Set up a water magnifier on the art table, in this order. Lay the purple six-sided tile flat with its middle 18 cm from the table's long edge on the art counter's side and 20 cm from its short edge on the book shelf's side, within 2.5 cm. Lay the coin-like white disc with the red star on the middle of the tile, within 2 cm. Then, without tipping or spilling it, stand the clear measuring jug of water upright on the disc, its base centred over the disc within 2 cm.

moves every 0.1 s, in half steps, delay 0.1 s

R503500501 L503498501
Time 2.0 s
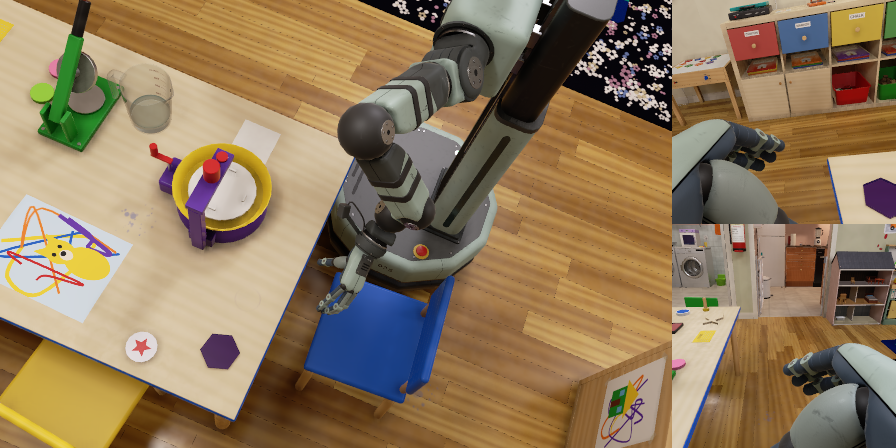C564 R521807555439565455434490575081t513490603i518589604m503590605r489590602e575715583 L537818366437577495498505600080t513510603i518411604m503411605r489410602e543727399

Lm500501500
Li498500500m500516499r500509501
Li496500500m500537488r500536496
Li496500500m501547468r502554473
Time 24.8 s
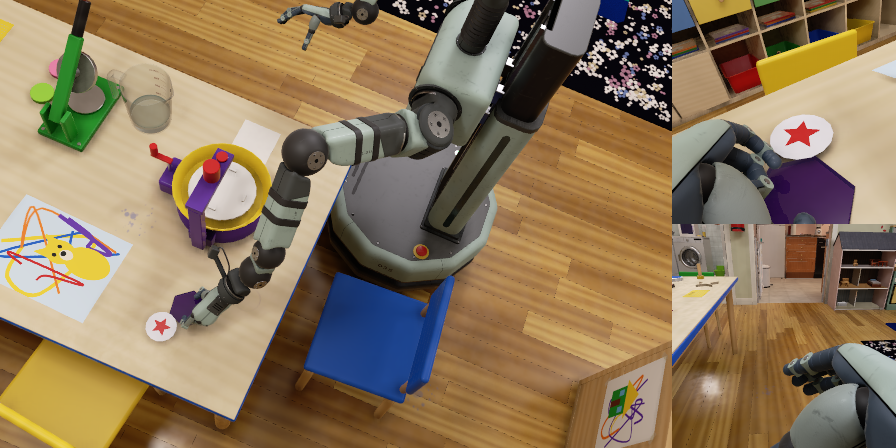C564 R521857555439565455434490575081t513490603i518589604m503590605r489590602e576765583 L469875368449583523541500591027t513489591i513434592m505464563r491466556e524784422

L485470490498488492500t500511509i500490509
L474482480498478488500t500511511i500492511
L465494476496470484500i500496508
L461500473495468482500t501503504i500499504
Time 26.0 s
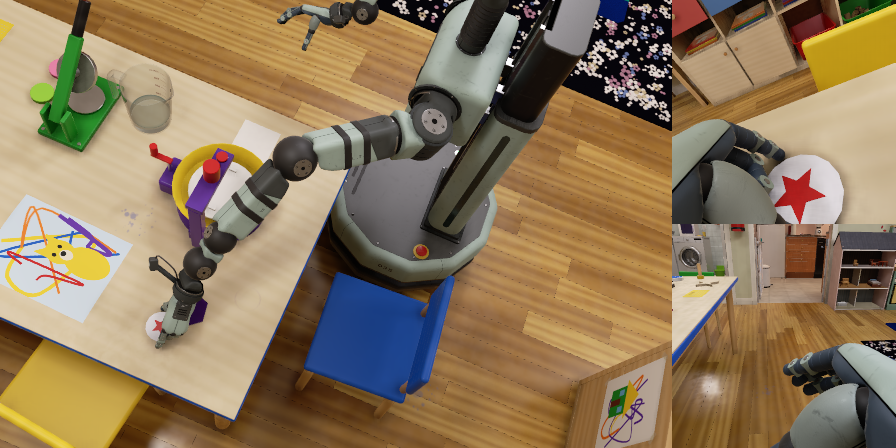C564 R521857555439565455434490575081t513490603i518589604m503590605r489590602e576765583 L455877357462593501503500600050t513504604i513418605m505464563r491466556e521797425

hold
hold
L501508502t500498500i500501499
Lt500495496i500505495
L501510502t500490491i500508491
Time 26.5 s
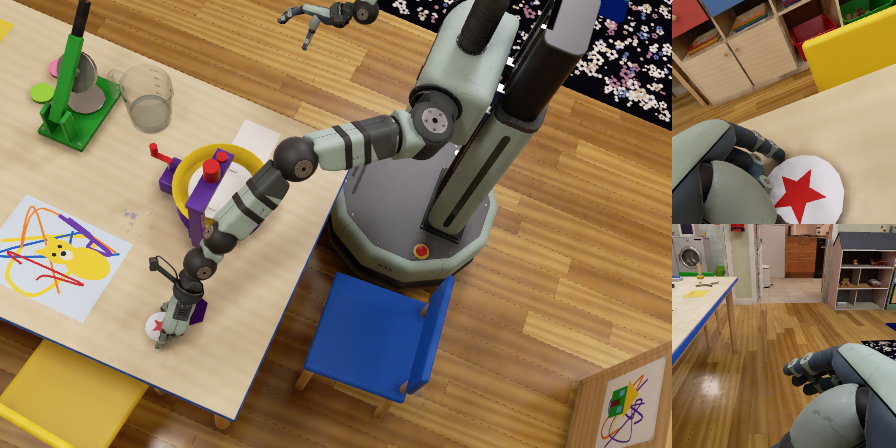C564 R521857555439565455434490575081t513490603i518589604m503590605r489590602e575765583 L455877357462593501503500600050t513504604i513418605m505464563r491466556e521798425

L501512502t500487488i500511488
L504508500t499489491i500508493
Lt499496500i500503500m500500499r500500499
L503496501498500501500t499497503i500504502m500500497r500500497
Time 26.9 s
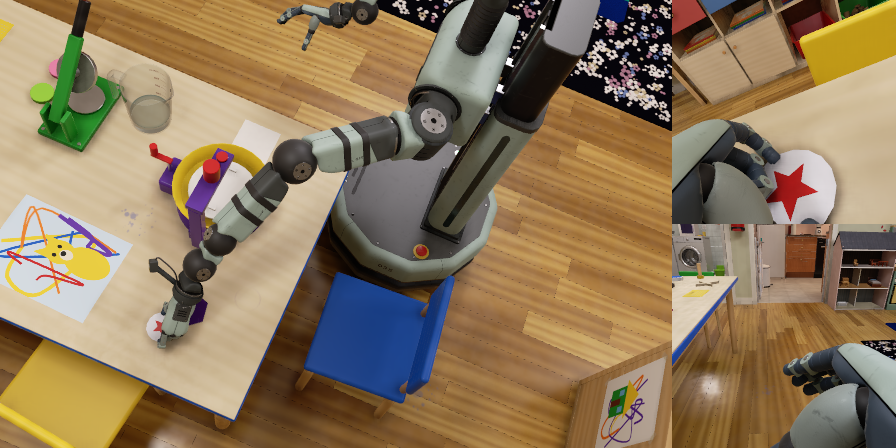C564 R521857555439565455434490575081t513490603i518589604m503590605r489590602e576765583 L455879357463593502503499600033t513492593i513428594m505464563r491466556e521799424

hold
Lt500496499i500506498m500500497
Lm500500497r500500498
Li500504498r500500498
Lm500500497r500500498
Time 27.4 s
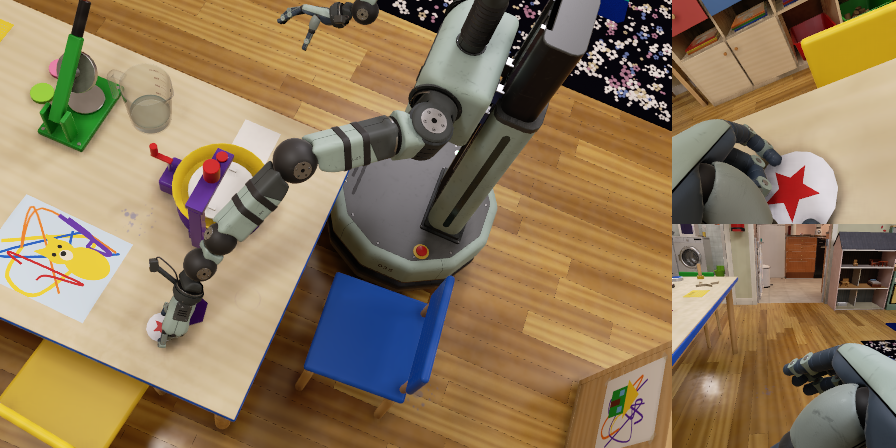C564 R521857555439565455434490575081t513490603i518589604m503590605r489590602e576765583 L455878357462593501503500600033t513493595i513430595m505463558r491466552e521799424

L504498503r500500498
L504488503
L503474501500502500500m500499498r500499498
L506462503500508500500
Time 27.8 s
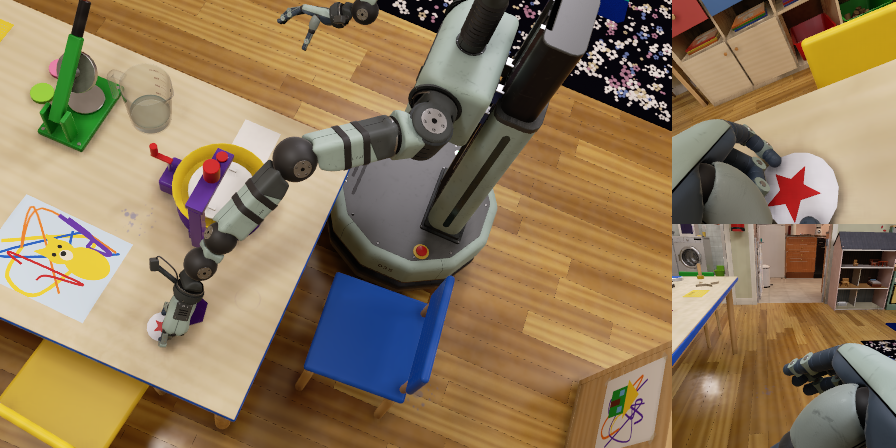C564 R521857555439565455434490575081t513490603i518589604m503590605r489590602e576765583 L455877357462593501503500600031t513491594i513431594m505463556r491466550e521798425

L511456508500516500500
L515466512500526500500r500499499
L519480515498534501500
L522492516500538500500e506478499
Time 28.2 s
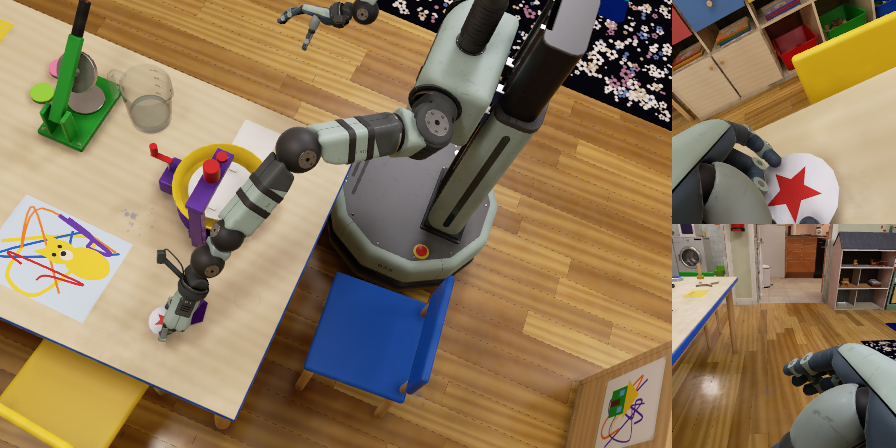C564 R521857555439565455434490575081t513490603i518589604m503590605r489590602e576765583 L457870359463593506517500599032t513491594i512431594m505462554r491465548e522790425

L523494517500538500500
L524496517500538500500
L524498517500540500500
L522500516500540500500
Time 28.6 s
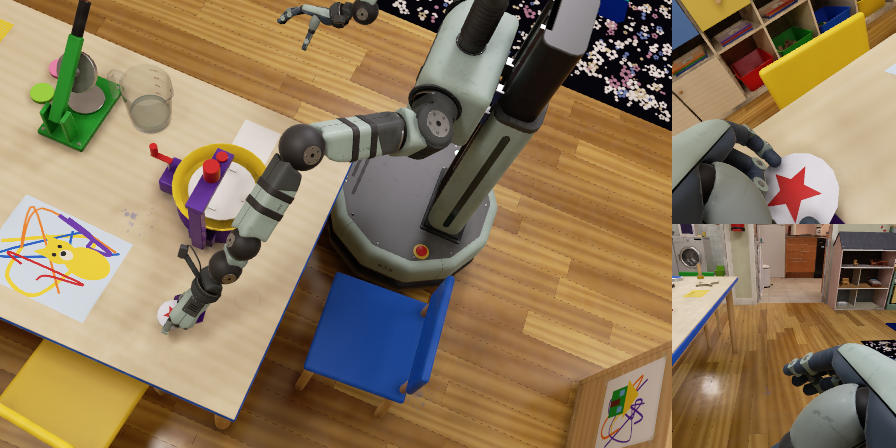C564 R521857555439565455434490575081t513490603i518589604m503590605r489590602e575765583 L462870363466593516543500590032t513491594i512431594m505462554r491465548e523785424

L520500517500538500500
L522502516501538502500
L522504516501538502500
L521512514500534500500
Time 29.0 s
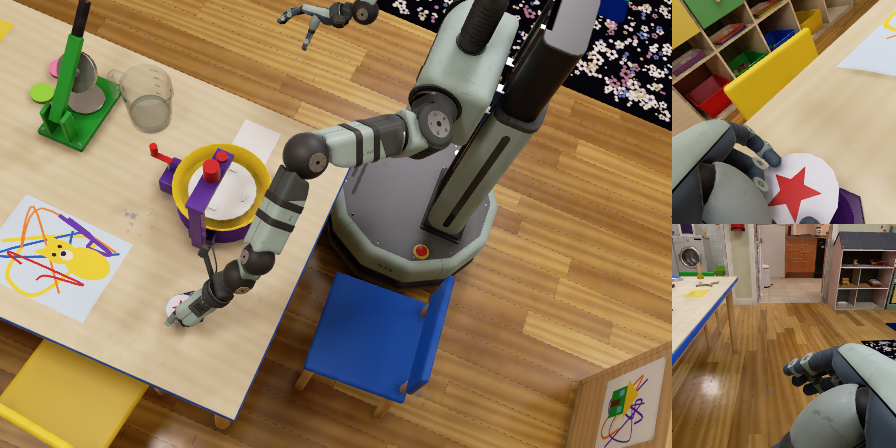C564 R521857555439565455434490575081t513490603i518589604m503590605r489590602e575765583 L466871366472593525567500574032t513491594i512431594m505462554r491465548e525785420

L516520514500528500500
L511526508500518500500
L505526504500510500500
L502516504
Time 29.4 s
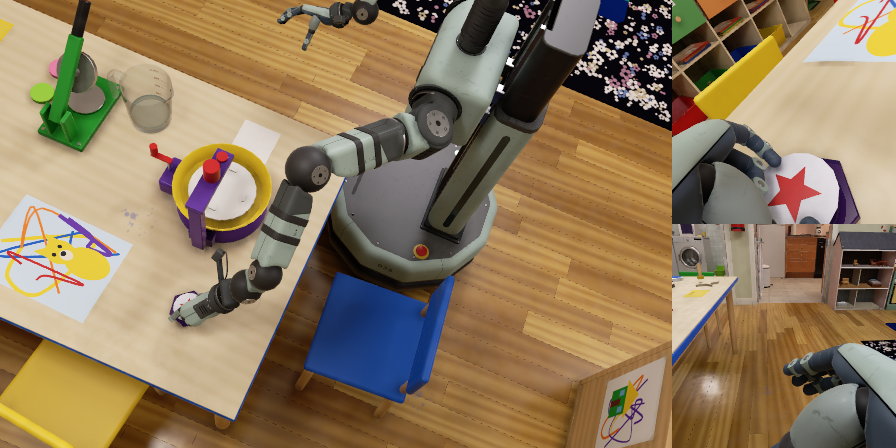C564 R521857555439565455434490575081t513490603i518589604m503590605r489590602e575765583 L469875369477593529579500562032t513491594i512431594m505462554r491465548e526789415

hold
hold
hold
L504498498
L505494497t500499500i500501500
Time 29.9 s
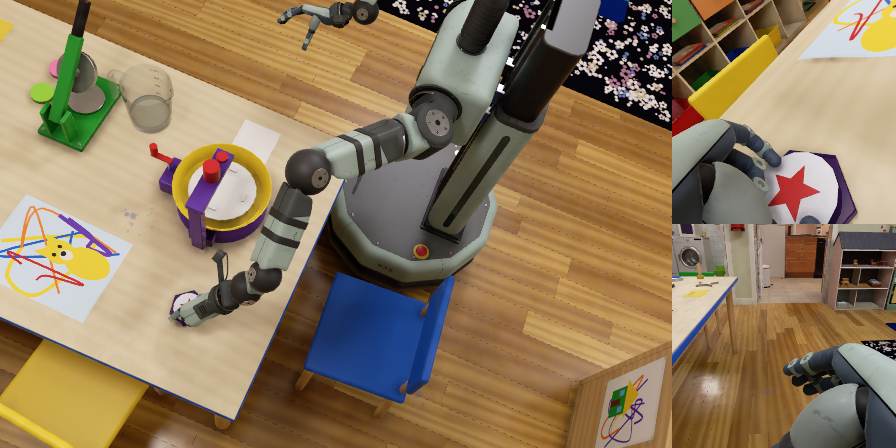C564 R521857555439565455434490575081t513490603i518589604m503590605r489590602e575765583 L469876369477593530579500561032t514491594i512431594m505462554r491465548e527791414

L505488497t500500501i500500501
L504484498t500501501i500499501
L504482495t500502502i500498502
L504484495t500505505i500495505m500501503r500501503
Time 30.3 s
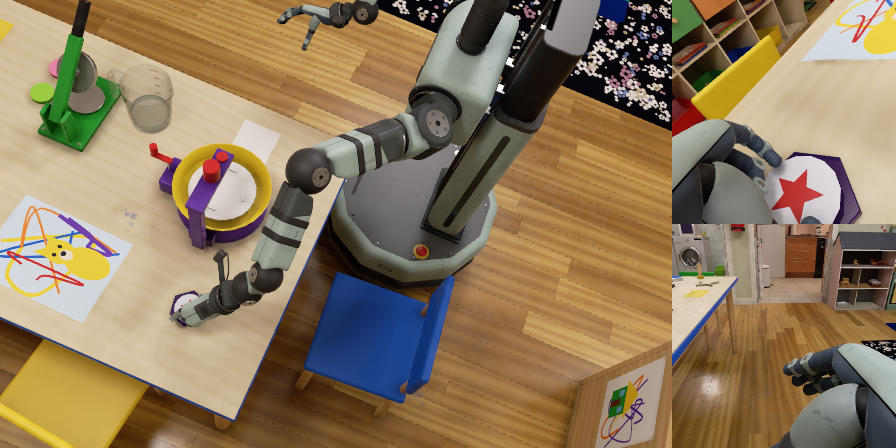C564 R521857555439565455434490575081t513490603i518589604m503590605r489590602e575765583 L469875368477593530579500561033t514492595i512430595m505462554r491465548e527790414

L505482497t500508508i500491509m500500505r500501504
L503480501t501508508i500491509m500501506r500501505
Lm500500505r500501504
L501494502t500502502r500501503
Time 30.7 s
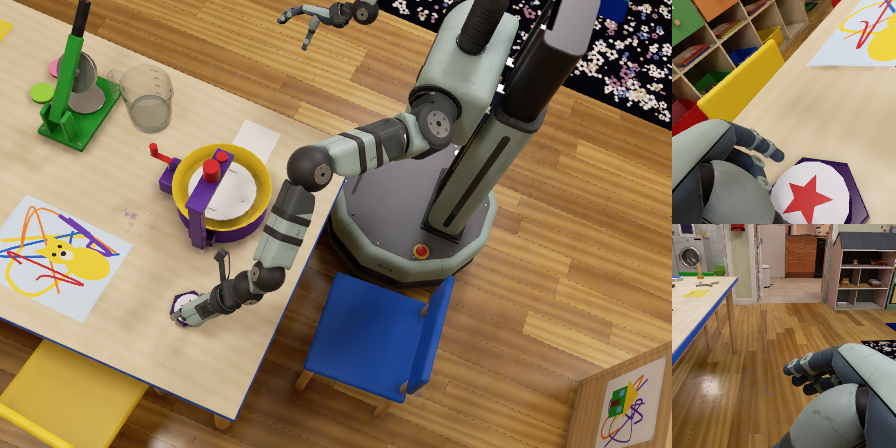C564 R521857555439565455434490575081t513490603i518589604m503590605r489590602e575765583 L470871368477593529579500561047t514501604i512419605m505463560r491466552e527787414

Lt498502500r500500502
Lm500500501
L503496501
R503492501e500494500 L503488501e497498504
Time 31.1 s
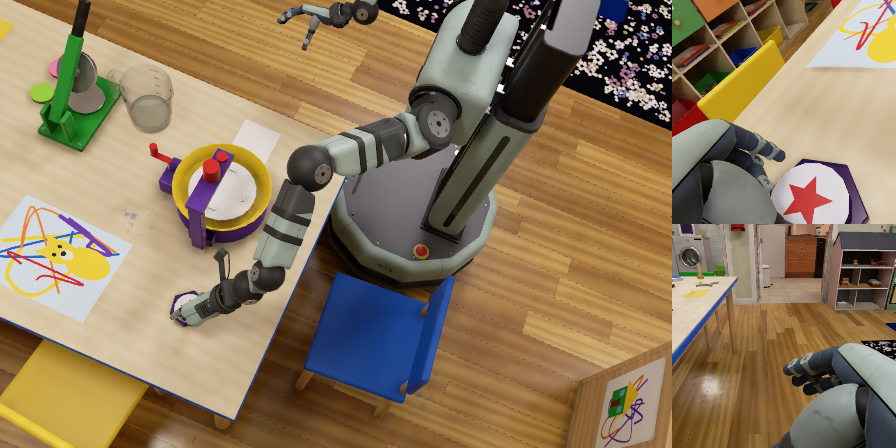C564 R521857555439565455434490575081t513490603i518589604m503590605r489590602e575765583 L470871368477593530579500561049t513503604i512419606m505463562r491466555e527787414

R503478501e500480500 L501476502e497486504
R501464502e500466500 L500462500e498470501
R501452502e503454501 L502450499e500458500
R503444501e507448501 L503444501e501452502
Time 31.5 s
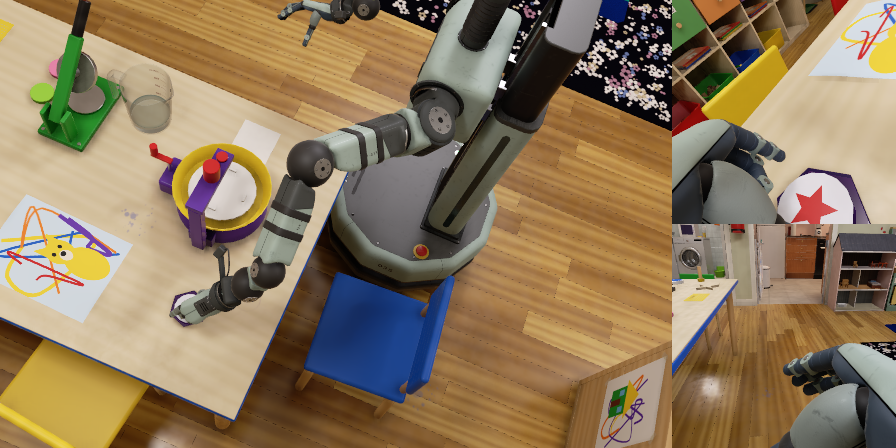C564 R521852555439565455434490575081t513490603i518589604m503590605r489590602e576761583 L470866368477593530579500561049t512503604i512419606m505463562r491466555e527784415

R503448501e504452500 L502448504e501454502
R503456501e500458500 L503454501e500458500
R501460502e497462499 L502458499e499462498
R503458501e497460499 L502458499e499460498
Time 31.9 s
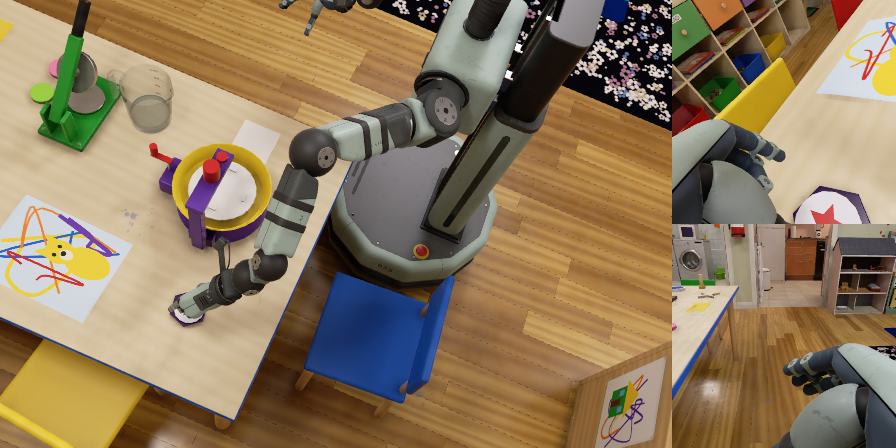C564 R521842555439565455434490575081t513490603i518589604m503590605r489590602e577751583 L470855368477593529579500561049t512503604i512419606m505463562r491466555e527774415

R503456501e498458501 L503454501e500458500
R503456501e498458501 L503452501e500456500
R501456502e497458499 L501454502e500458500
R501454502e499456498 L501454502e500458500
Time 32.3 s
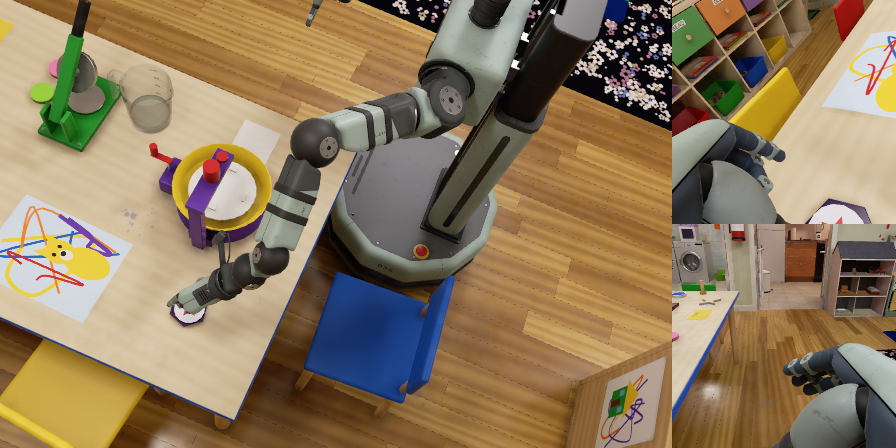C564 R521833555439565455434490575081t513490603i518589604m503590605r489590602e577742583 L470846367477593530579500561049t512503604i512419606m505463562r491466555e527765415

R503458501e497458499 L503456501e500460500
R503466501e491468500 L503464501e499466498
R503482501e490482498 L503480501e499480498
hold
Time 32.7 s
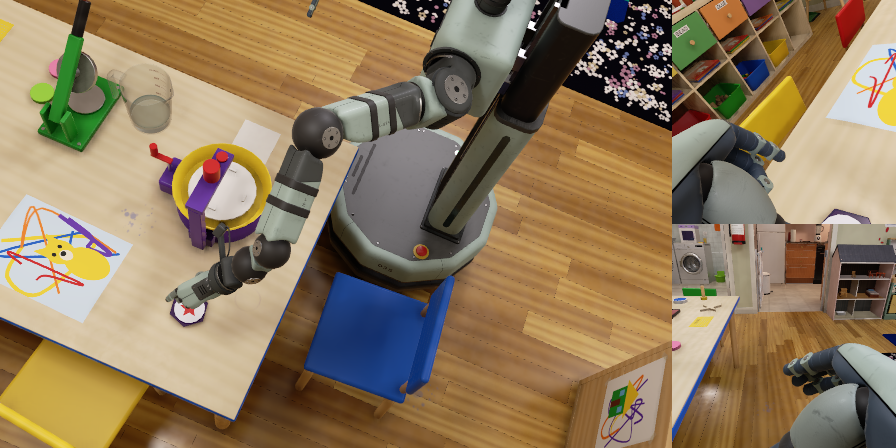C564 R521825555439565455434490575081t513490603i518589604m503590605r489590602e576734583 L470839367477593530579500561049t512503604i512419606m505463562r491466555e527756415

hold
hold
hold
hold
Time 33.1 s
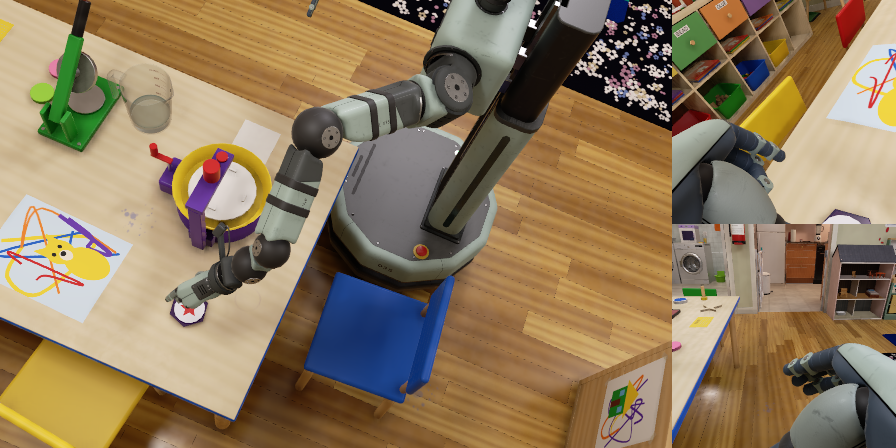C564 R521825555439565455434490575081t513490603i518589604m503590605r489590602e575733583 L470839367477593530579500561049t512503604i512419606m505463562r491466555e527755415

Le507492492
Le518480479
L503496501e526476468
Le532476465
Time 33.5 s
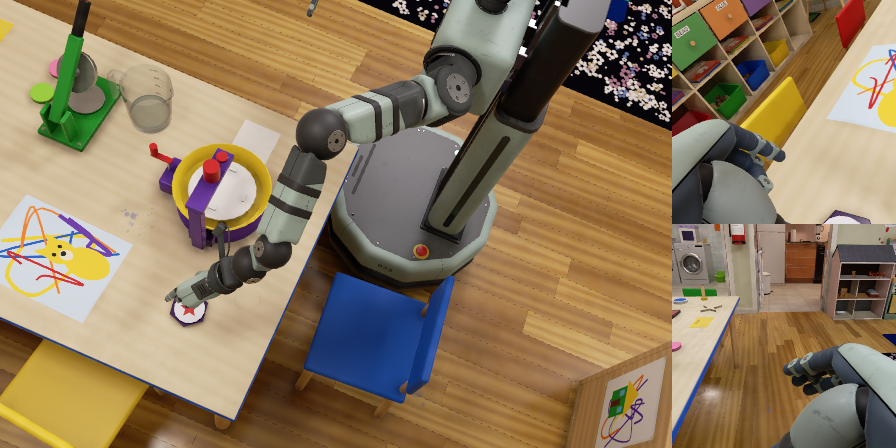C564 R521825555439565455434490575081t513490603i518589604m503590605r489590602e575733583 L470839367477593530579500561049t512503604i512419606m505463562r491466555e529753413

Le535478464
L503496501e535482464
L502496499e535488464
Lt500501500i500498499e537494463
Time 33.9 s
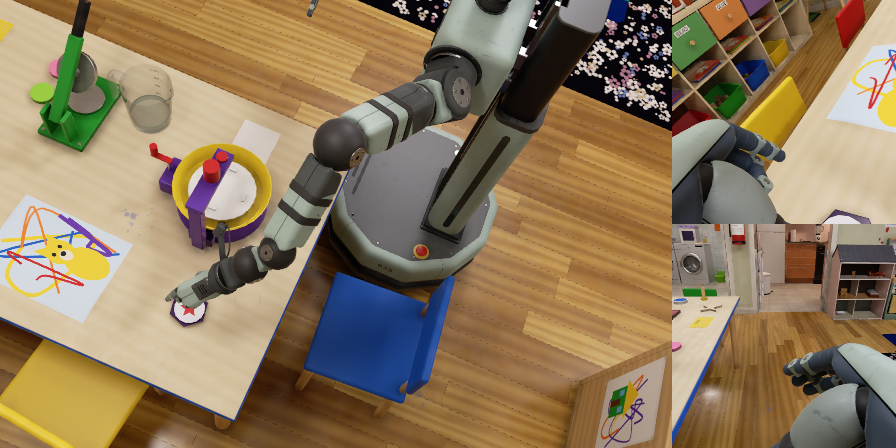C564 R521825555439565455434490575081t513490603i518589604m503590605r489590602e575733583 L470839368478593530579500561049t512503604i512419606m505463562r491466555e536748405

L502488508498500501500t500504500i500495499
L502472521496500502500t500507499i500492498
L499450537495500503500
L498430553493502504500
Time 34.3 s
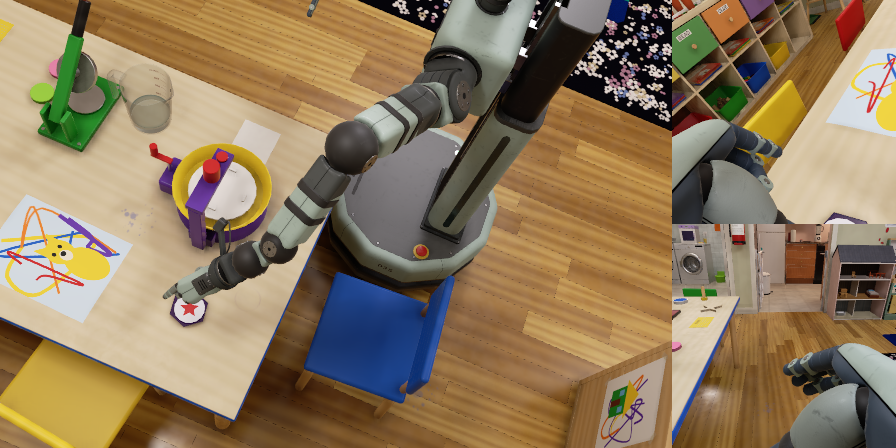C564 R521825555439565455434490575081t513490603i518589604m503590605r489590602e575733583 L470835370477593529579501561058t512508604i512412604m505463562r491466555e540744402

L499418562490502503500i501499500
L497412567490502503500
L497412572490504503500
L498416578488504504500
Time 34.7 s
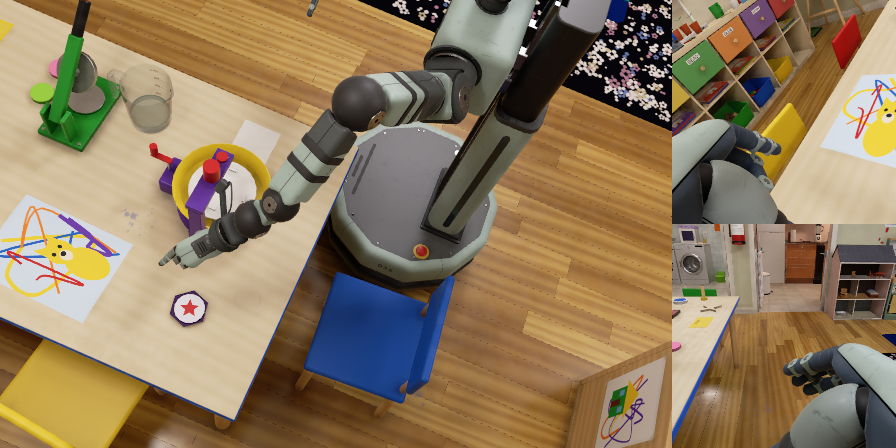C564 R521825555439565455434490575081t513490603i518589604m503590605r489590602e575733583 L468819383475594523580507560060t512510603i513411604m505463562r491466555e541729413

L497426585488504504500
L496434592490502503500
L495444598490502503500
L495454602488504504500
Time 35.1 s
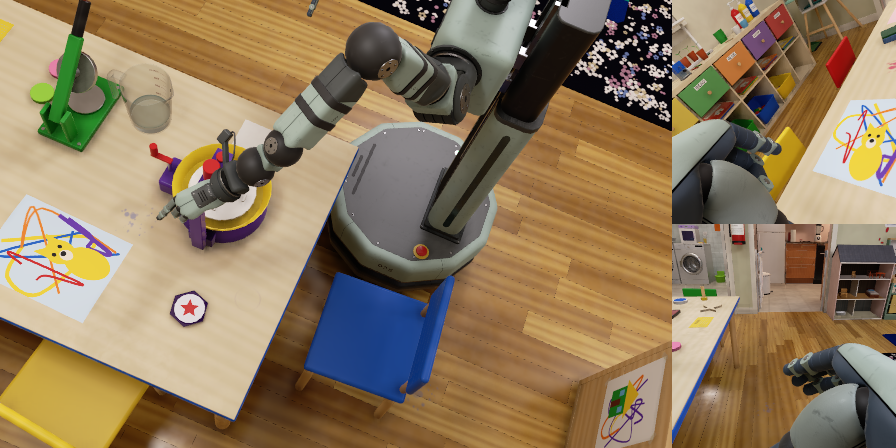C564 R521825555439565455434490575081t513490603i518589604m503590605r489590602e575733583 L467804400473595516581514557060t512510603i513411604m505463562r491466555e545716430

L493468607488504504500
L494478609490504503500
L493488612490502503500
L495494611490502503500
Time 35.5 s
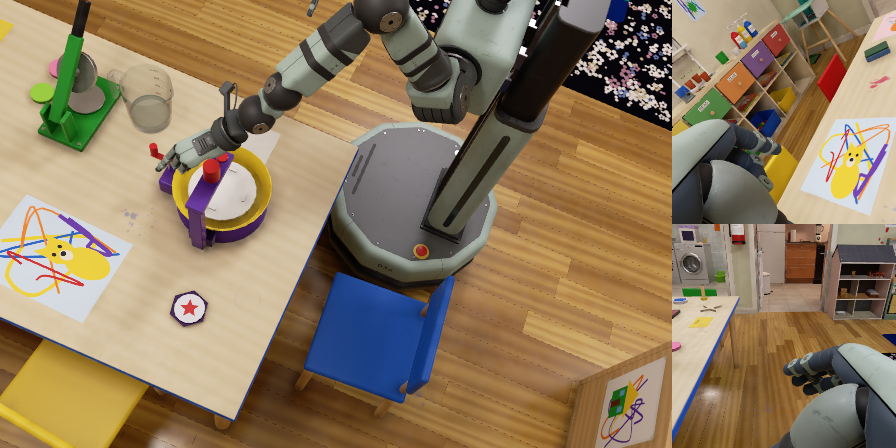C564 R521825555439565455434490575081t513490603i518589604m503590605r489590602e575733583 L465798422471595509582520554060t512510603i513411604m505463562r491466555e547710449

L494498614492502502500
L493500612492504502500
L493502612490504503500
L494504609490502503500e509522574
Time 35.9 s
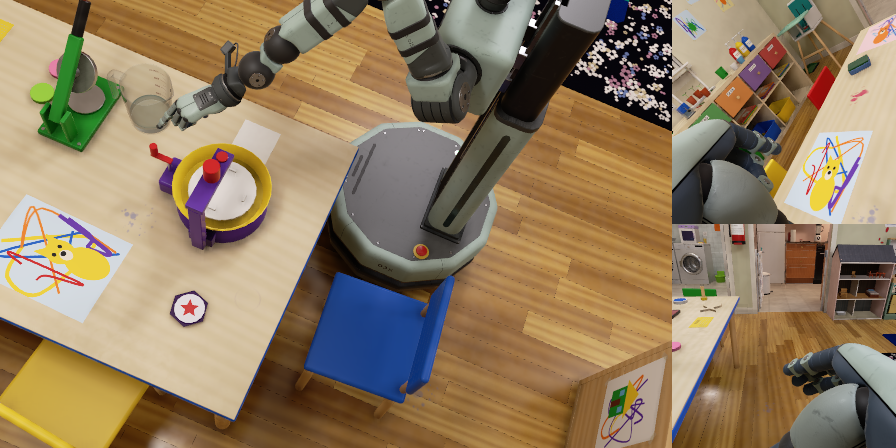C564 R521825555439565455434490575081t513490603i518589604m503590605r489590602e575733583 L463798445470595503583525550060t512510603i513411604m505463562r491466555e549711468

L495510611490502503500e502520551
L494518609491504505500e489522531
L494530605491504505500e476530524
L492538601488502504500e467542524
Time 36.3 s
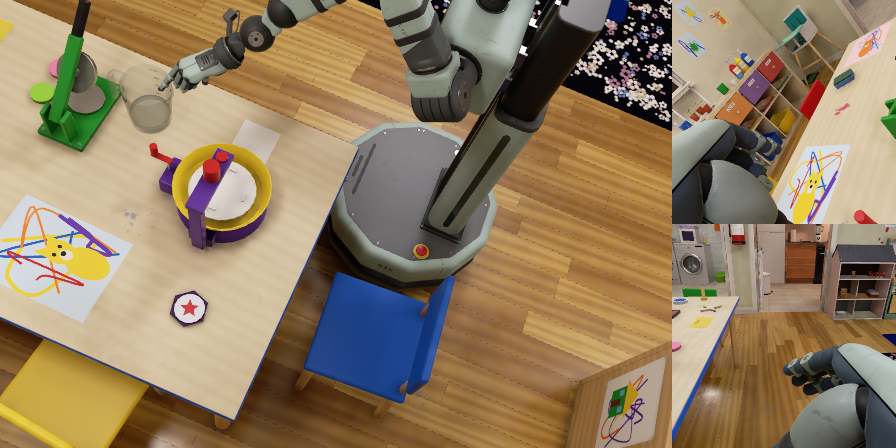C564 R521825555439565455434490575081t513490603i518589604m503590605r489590602e575733583 L461801468467594497583531547060t512510603i513411604m505463562r491466555e550715480

L495548598488502504500e458554527
L495556593488504504500e454566529
L495566586488504504500e454578533
L495572581491502505500e457590538
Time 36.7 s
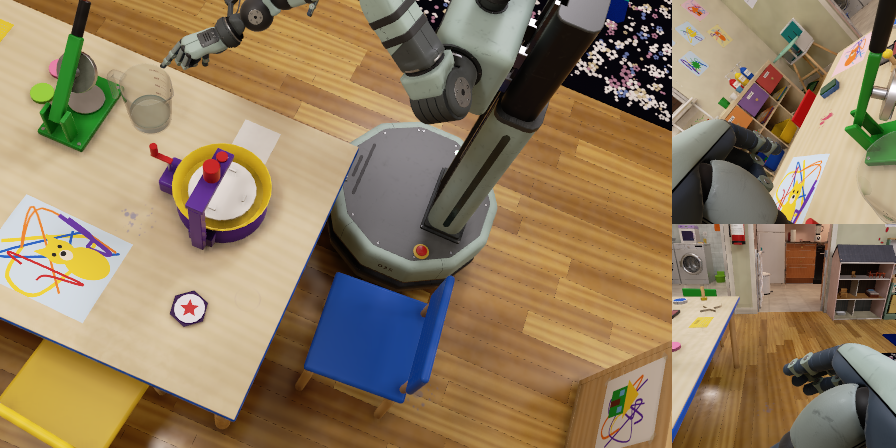C564 R521825555439565455434490575081t513490603i518589604m503590605r489590602e575733583 L459812488465593490583536542060t512510603i513411604m505463562r491466555e543725485

L496572574491502505500e460596535
L496568565491502505500e465598528
L497556551493502504500e474586518
L500538534495502503500e482562509
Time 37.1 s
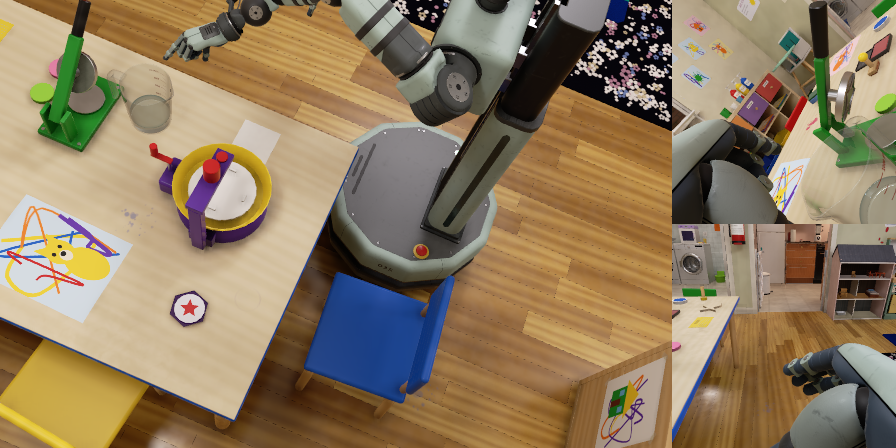C564 R521825555439565455434490575081t513490603i518589604m503590605r489590602e576733583 L458827503462591484583541538060t512510603i513411604m505463562r491466555e534744492

L499518516e488538504
L500506504
hold
hold
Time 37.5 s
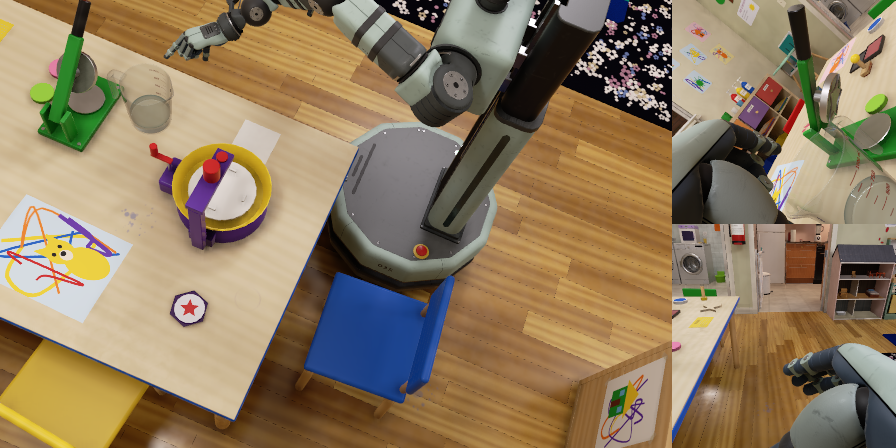C564 R521825555439565455434490575081t513490603i518589604m503590605r489590602e576733583 L458831506461591483583542537060t512510603i513411604m505463562r491466555e532752493

hold
hold
hold
L502500495
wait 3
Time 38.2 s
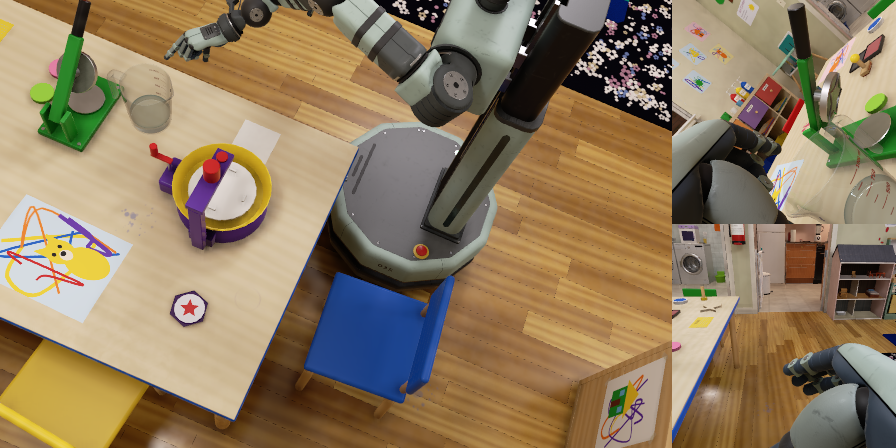C564 R521825555439565455434490575081t513490603i518589604m503590605r489590602e576733583 L458831506461591483583542537060t512510603i513411604m505463562r491466555e532752493

hold
Lm500500504r500500502
Li502500500m499498519r500501514
Li504500500m498479536r499489536
L502498499i504500500m498452537r498463544
Lm499450523r498450532
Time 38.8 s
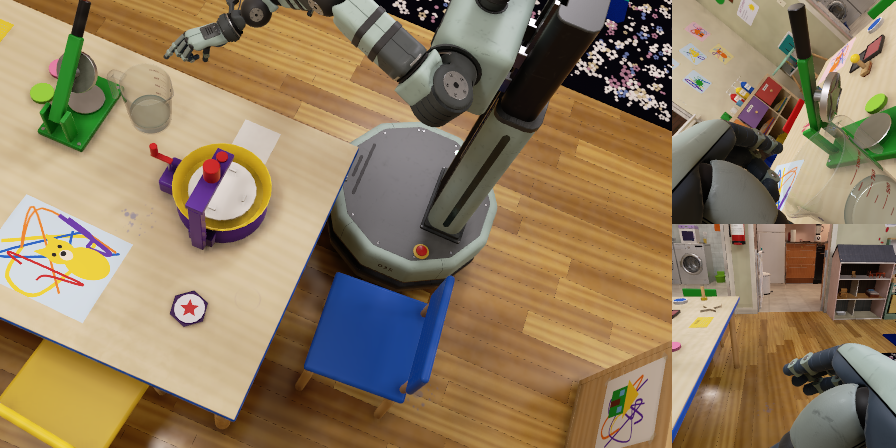C564 R521825555439565455434490575081t513490603i518589604m503590605r489590602e576733583 L458831506461591483583542537065t512510603i516411604m504454591r491464581e532752493

Lm500472507r499455512
Lm500486499
Lr500489498
hold
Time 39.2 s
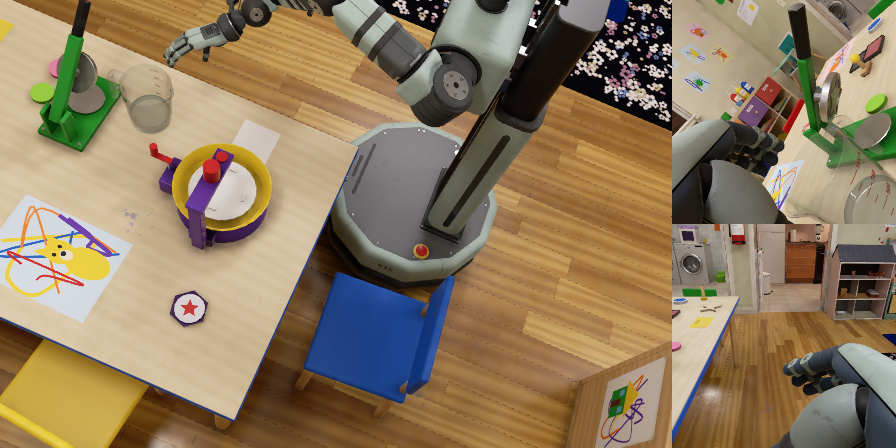C564 R521825555439565455434490575081t513490603i518589604m503590605r489590602e576733583 L458831506461591483583542537080t512510603i517411604m503413606r489413603e532752493

hold
hold
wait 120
L486506491t500493501i500507501m500504500r500503500
L471516484t500490501i500511501m500507500r500506500
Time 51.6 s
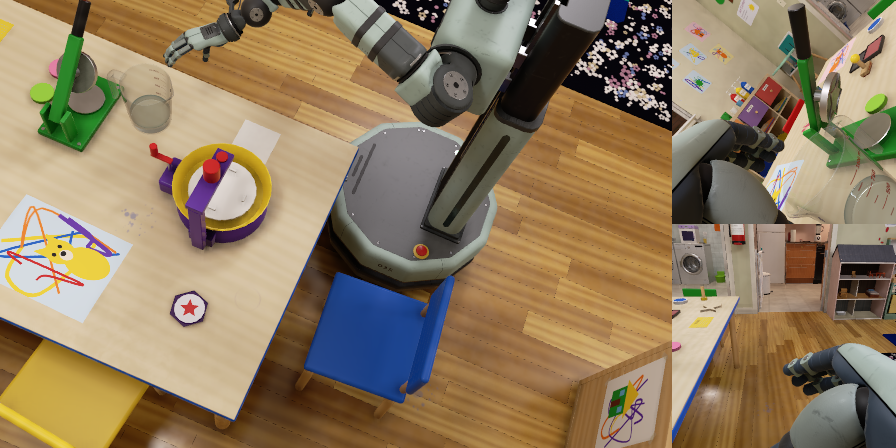C564 R521825555439565455434490575081t513490603i518589604m503590605r489590602e576733583 L457831505461591483583542537080t512509604i517413604m503411605r489411602e532753492

L459528474t500488501i500513501m500510500r500509500
L455536474t500488500i500511500m500511500r500510500
L466542477t500488500i500511500m500511500r500511500
L482546487t500488500i500511500m500511500r500511500
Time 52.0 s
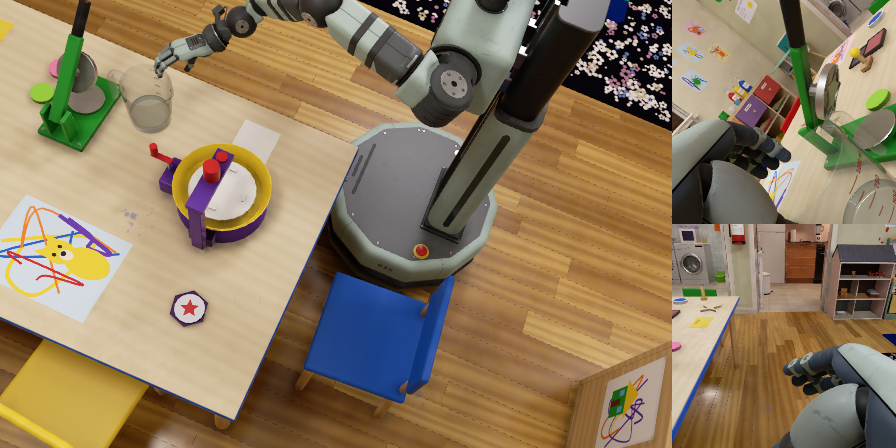C564 R521825555439565455434490575081t513490603i518589604m503590605r489590602e576733583 L449838501462591483583542537058t513496605i517427605m503422605r489421602e529759491

L495548494500500500500t500494500i500507500m500511500r500511500
L499546498t500495500i500505500m500511500r500511500
L502540499t500496500i500504500m500505500r500505500
L502532499m500504500r500505500
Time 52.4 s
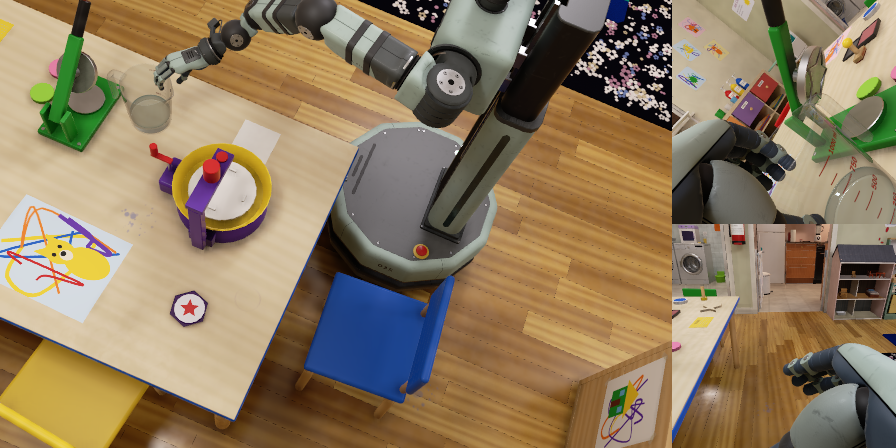C564 R521825555439565455434490575081t513490603i518589604m503590605r489590602e576733583 L447848500462591483583542537038t512487604i517436605m503436605r489435602e528768491

L502516499t501500500i501500500m500499500
L502504499t501493499i500504500m500503500r500502500
Lt500499500i500501500m500501500
Lt500495500i500503500
Lt499500500i500501500m500501500r500502500
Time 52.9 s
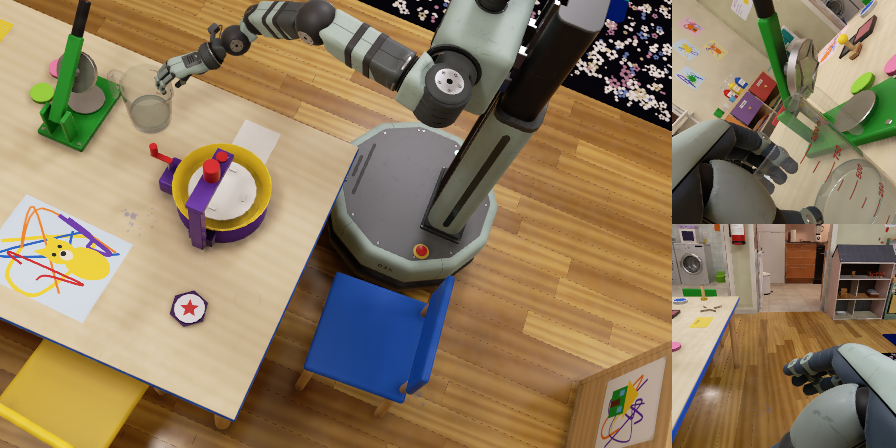C564 R521825555439565455434490575081t513490603i518589604m503590605r489590602e576733583 L447851500462591483583542537029t513481604i518440605m503438605r489438602e528773491

Lt500497500i500504500m500504500r500505500
Lt500496500i500504500r500505500
Li500504500m500504500r500505500
Lt500496500i500505500m500504500r500505500
Lt500496500m500504500r500505500
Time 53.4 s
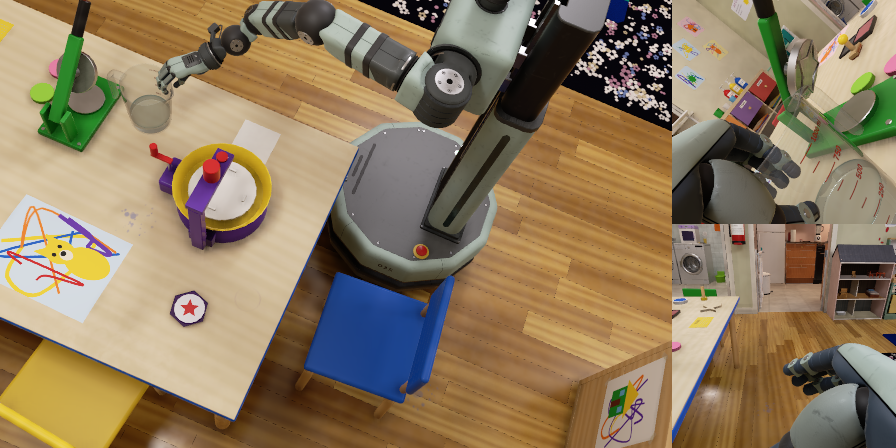C564 R521825555439565455434490575081t513490603i518589604m503590605r489590602e576733583 L447851500462591483583542537021t513477604i518445605m503443605r489444602e528773491

Li500505500m500504500r500505500
Lt500496500i500505500m500505500r500506500
Lt499496500i500505500m500504500r500506500
Lt499496500i500505500m500505500r500501500
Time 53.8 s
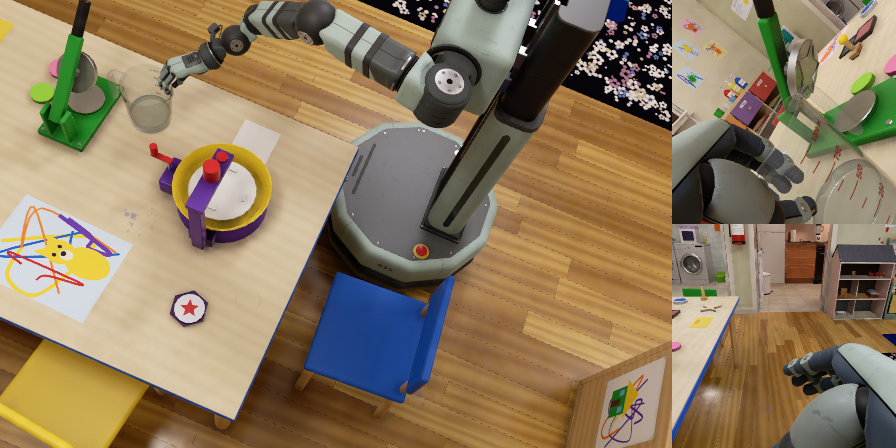C564 R521825555439565455434490575081t513490603i518589604m503590605r489590602e576733583 L447851500462591483583542537011t513473604i518450605m503448605r489450603e528773491

Lt500496500i500505500m500505500
Lt500496500i500501500m500505500
Lt500496500m500505500
Lt500499500m500505500
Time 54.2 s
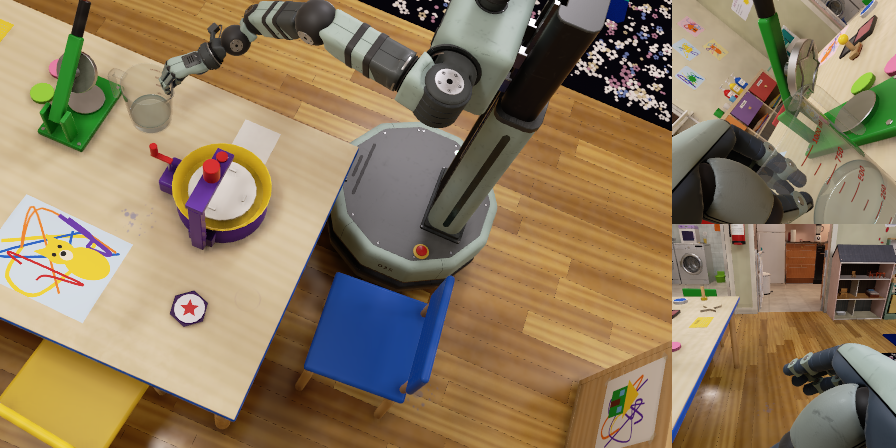C564 R521825555439565455434490575081t513490603i518589604m503590605r489590602e576733583 L447851500462591483583542537003t513469605i518453606m503454605r489450603e528773491

Lt501495498i500506498m500501499r500502499
Lt502484493i499513495m501504497r500503499
Lt503474487i499518492m501507495r501504498
Lt503472485i498518491m501508495r501504499
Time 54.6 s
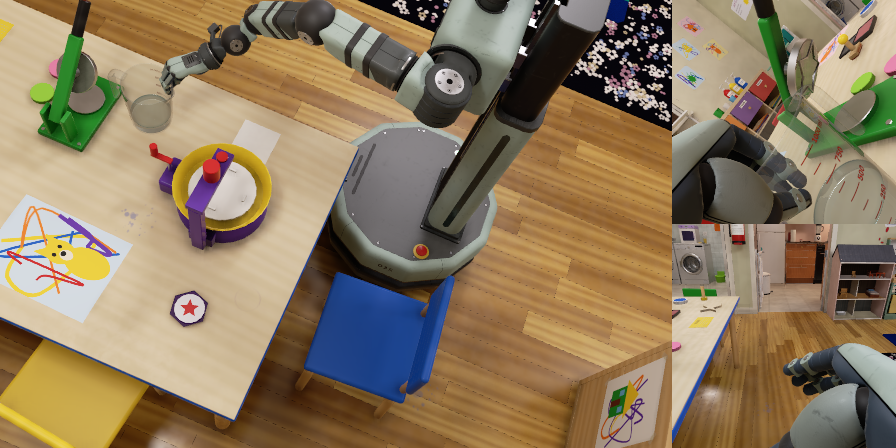C564 R521825555439565455434490575081t513490603i518589604m503590605r489590602e576733583 L447851500462591483583542537000t513467604i518455605m504455605r489452602e528773491

Lt503474486i499517492
Lr500503499
Lr500504499
Lm499507496
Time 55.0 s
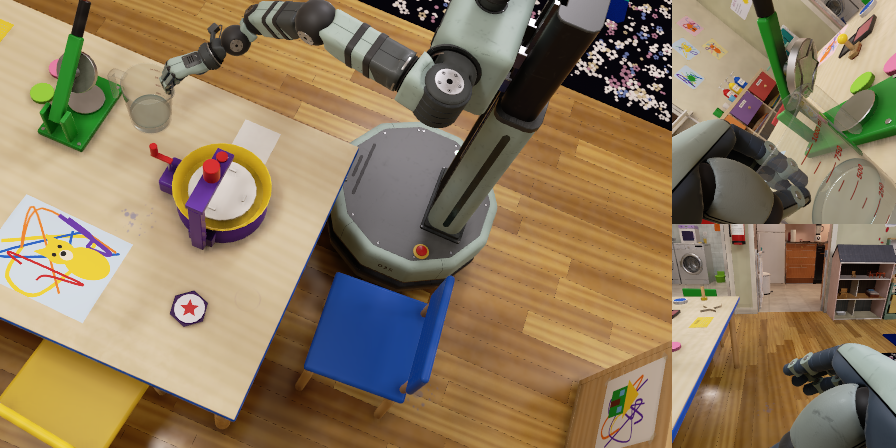C564 R521825555439565455434490575081t513490603i518589604m503590605r489590602e576733583 L447851500462591483583542537000t514466603i519455605m505455604r490452602e528773491

hold
L504496498
L507486496500500500500
L511474494
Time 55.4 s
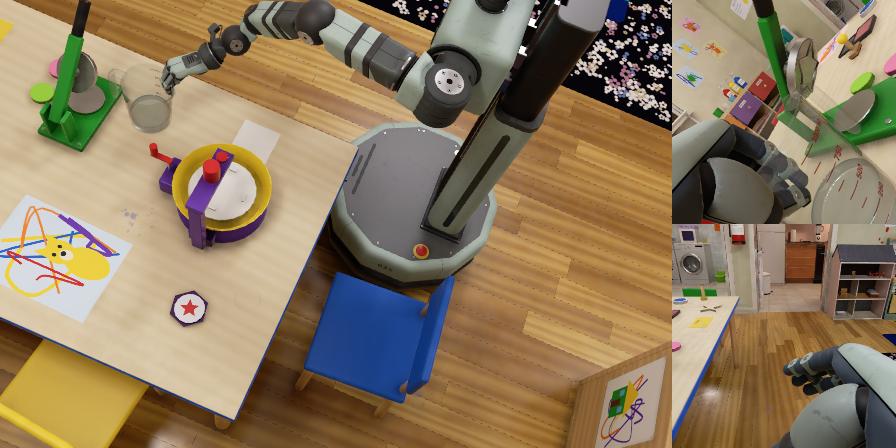C564 R521825555439565455434490575081t513490603i518589604m503590605r489590602e576733583 L448851500462591483583541537000t514466604i519455605m503455604r490453602e528773491

L515456490502500499500
L522444486503500496500r501505498
L522430477
L518422470
